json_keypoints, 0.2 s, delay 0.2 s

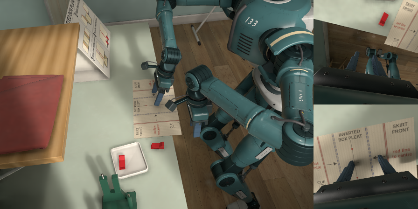R 436 -35 16, 32 1 -95, 2 -100 0, 70. L 338 267 135, 1 -1 -100, 0 -100 1, 38. Base. Camera 505 904 869, -5 -72 -69, -99 12 -4
{"right": {"points": [397.2, -36.1, 129.3, 434.9, 9.7, 15.7, 436.8, -80.3, 15.7]}, "left": {"points": [336.9, 268.4, 254.8, 337.6, 238.2, 135.1, 337.5, 296.5, 134.6]}, "base": [0.0, 0.0, 0.000]}

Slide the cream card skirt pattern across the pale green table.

{"right": {"points": [394.7, -36.3, 124.6, 428.9, 9.7, 9.9, 430.7, -80.3, 9.7]}, "left": {"points": [337.1, 268.3, 254.8, 337.8, 238.1, 135.0, 337.8, 296.5, 134.6]}, "base": [0.2, 0.0, 0.000]}
